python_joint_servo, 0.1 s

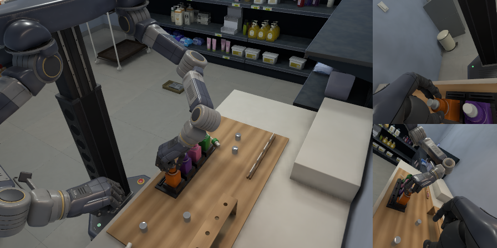R joints 80 73 -84 72 129 -81 -84, 459 -357 228, 12 32 -94, 32 88 34, 25, tips 15 19 125, 15 74 126, 6 44 74, -10 40 66, -22 39 59. L joints -9 67 -69 41 96 -91 -100, 449 -100 118, 1 -1 -100, 82 57 1, 20, tips 15 -29 124, 25 -64 125, 6 -64 125, -10 -43 56, -22 -42 51. Torso joints 684. Base. Camera 859 -578 803, -45 63 -63, 84 55 -5
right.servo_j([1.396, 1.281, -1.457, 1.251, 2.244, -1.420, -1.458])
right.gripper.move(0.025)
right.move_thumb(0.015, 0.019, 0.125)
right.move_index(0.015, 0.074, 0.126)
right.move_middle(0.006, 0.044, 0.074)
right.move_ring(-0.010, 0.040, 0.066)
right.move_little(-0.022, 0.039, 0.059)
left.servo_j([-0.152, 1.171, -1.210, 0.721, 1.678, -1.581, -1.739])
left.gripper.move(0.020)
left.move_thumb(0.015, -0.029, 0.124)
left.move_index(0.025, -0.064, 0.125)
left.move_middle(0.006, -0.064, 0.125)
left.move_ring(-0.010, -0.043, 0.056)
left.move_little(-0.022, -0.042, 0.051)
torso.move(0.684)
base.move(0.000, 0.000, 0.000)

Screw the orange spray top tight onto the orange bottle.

right.servo_j([1.396, 1.282, -1.457, 1.255, 2.244, -1.419, -1.455])
right.move_ring(-0.010, 0.040, 0.065)
right.move_little(-0.021, 0.039, 0.059)
left.servo_j([-0.196, 1.190, -1.206, 0.650, 1.685, -1.632, -1.825])
left.gripper.move(0.005)
left.move_thumb(0.017, -0.045, 0.119)
left.move_index(0.023, -0.055, 0.122)
left.move_middle(0.005, -0.058, 0.122)
left.move_little(-0.021, -0.041, 0.052)
base.move(0.000, 0.000, -0.001)
